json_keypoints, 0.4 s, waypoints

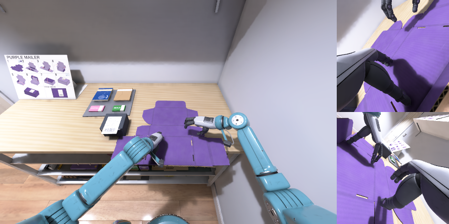R 519 -125 870, 22 32 -92, 35 86 38, 59, tips 15 9 124, 21 84 125, 4 84 125. L 441 55 821, 6 0 -100, -94 33 -6, 96, tips 16 12 123, 21 -105 124, 4 -106 126. Base. Head 0 46. Camera 137 0 1398, 70 0 -72, 0 -100 0
{"right": {"points": [492.8, -163.6, 981.1, 504.8, -159.3, 855.3, 532.9, -91.4, 885.4], "thumb": [15.5, 9.5, 124.2], "index": [20.7, 83.7, 125.0], "middle": [4.0, 83.9, 125.1]}, "left": {"points": [434.0, 55.2, 941.0, 386.8, 74.3, 817.8, 495.9, 35.6, 824.6], "thumb": [15.5, 12.1, 123.0], "index": [21.0, -105.4, 124.3], "middle": [3.9, -105.9, 125.5]}, "base": [0.0, 0.0, 0.000], "head": [0.000, 0.802]}

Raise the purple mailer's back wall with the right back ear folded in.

{"right": {"points": [495.7, -207.6, 974.0, 527.7, -189.9, 853.2, 563.3, -135.4, 895.7], "thumb": [15.5, 10.5, 124.2], "index": [20.7, 83.5, 125.0], "middle": [3.9, 83.4, 125.1]}, "left": {"points": [434.5, 55.0, 941.1, 387.3, 74.1, 817.9, 496.5, 35.6, 824.6], "thumb": [15.3, 12.1, 123.4], "index": [21.0, -105.3, 124.4], "middle": [3.9, -106.1, 125.5]}, "base": [0.1, 0.0, 0.000]}
